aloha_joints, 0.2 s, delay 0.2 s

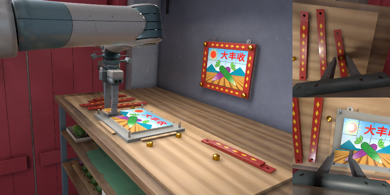R joints 94 -6 -102 85 -85 78 85, 531 168 47, 0 0 -100, 7 -100 0, 57. L joints 98 59 -109 90 94 -77 -132, 623 460 41, 0 0 -100, -32 95 0, 40. Torso joints 632. Base. Camera 190 -777 350, 46 86 -24, 89 -46 4
[1.717, 1.033, -1.911, 1.569, 1.643, -1.352, -2.300, 0.31, 1.646, -0.103, -1.774, 1.480, -1.481, 1.368, 1.492, 0.44, 0.632, 0.000, 0.000, 0.000]

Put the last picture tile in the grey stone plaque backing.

[1.717, 1.033, -1.911, 1.569, 1.643, -1.352, -2.300, 0.31, 1.632, -0.104, -1.785, 1.471, -1.493, 1.357, 1.486, 0.37, 0.633, 0.000, 0.000, 0.000]
